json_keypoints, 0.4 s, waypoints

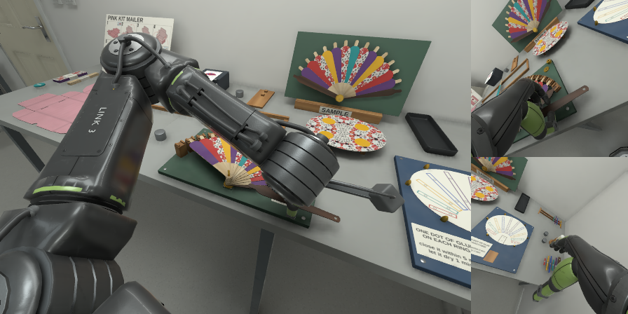R 441 -388 1161, 0 0 -100, 100 0 0, 96, tips 15 -12 123, 21 106 124, 4 106 125, -13 107 122, -28 104 102. L 384 109 902, 4 5 -100, -97 -24 -5, 8, tips 17 -29 107, 18 -59 108, 6 -44 69, -10 -41 62, -22 -40 56. Base. Head 35 40. Camera 91 47 1251, 63 45 -64, 58 -82 0
{"right": {"points": [440.8, -388.0, 1281.5, 382.5, -387.7, 1161.6, 498.5, -387.7, 1161.3], "thumb": [14.9, -12.0, 123.1], "index": [21.1, 105.6, 124.2], "middle": [3.9, 106.3, 125.3], "ring": [-12.5, 106.7, 121.6], "little": [-28.2, 104.3, 102.2]}, "left": {"points": [378.7, 103.6, 1021.6, 370.1, 105.8, 901.2, 397.0, 112.4, 902.5], "thumb": [17.3, -28.5, 106.8], "index": [18.2, -59.0, 108.0], "middle": [6.4, -43.6, 69.3], "ring": [-9.6, -40.7, 62.0], "little": [-21.6, -39.8, 55.9]}, "base": [0.0, 0.0, 0.000], "head": [0.616, 0.693]}

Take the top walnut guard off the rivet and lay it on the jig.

{"right": {"points": [440.7, -386.3, 1282.1, 382.4, -386.2, 1162.3, 498.4, -386.1, 1162.0]}, "left": {"points": [377.8, 104.0, 988.6, 370.6, 105.7, 868.2, 395.3, 112.1, 869.5], "thumb": [17.1, -29.2, 105.1], "index": [18.2, -57.5, 107.5], "middle": [6.3, -43.6, 69.9], "ring": [-9.7, -40.7, 62.6], "little": [-21.4, -39.9, 55.9]}}
